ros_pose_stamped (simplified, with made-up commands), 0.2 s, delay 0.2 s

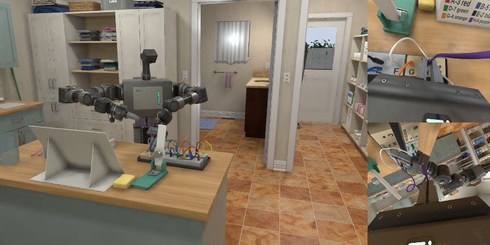R 592 -110 232, 14 92 -37, -94 24 24, 3. L 687 -42 79, 54 -45 -71, -64 -77 0, 10. Base. Camera 2258 -195 631, -95 20 -25, 21 98 0
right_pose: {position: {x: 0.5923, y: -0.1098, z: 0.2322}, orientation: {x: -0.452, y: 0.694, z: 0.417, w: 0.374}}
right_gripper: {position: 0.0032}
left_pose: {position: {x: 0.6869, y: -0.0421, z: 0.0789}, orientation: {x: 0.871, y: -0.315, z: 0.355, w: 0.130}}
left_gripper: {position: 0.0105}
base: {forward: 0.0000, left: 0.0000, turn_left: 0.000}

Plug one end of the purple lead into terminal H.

right_pose: {position: {x: 0.5924, y: -0.1096, z: 0.2326}, orientation: {x: -0.452, y: 0.694, z: 0.417, w: 0.373}}
right_gripper: {position: 0.0045}
left_pose: {position: {x: 0.6863, y: -0.0401, z: 0.0706}, orientation: {x: 0.871, y: -0.315, z: 0.355, w: 0.131}}
left_gripper: {position: 0.0005}
